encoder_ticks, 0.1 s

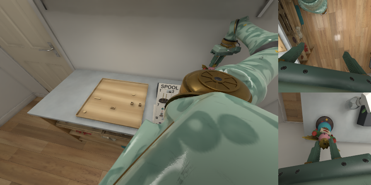R joints 90 121 -84 55 -126 113 126, 5 -799 268, 0 0 -100, 75 66 0, 25. L joints 136 61 -109 125 153 -115 99, 350 264 376, 0 0 -100, 0 100 0, 110. Torso joints 386. Base. Head -55 48. Camera 95 -64 601, 38 -55 -74, -82 -57 0
3069,3427,1090,2675,614,3336,3479,25,3595,2746,805,3469,3794,743,3175,110,386,0,0,2048,1423,2595

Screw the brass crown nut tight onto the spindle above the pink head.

3092,3424,1093,2672,582,3353,3577,0,3597,2745,805,3468,3796,742,3176,110,386,0,0,2048,1423,2595
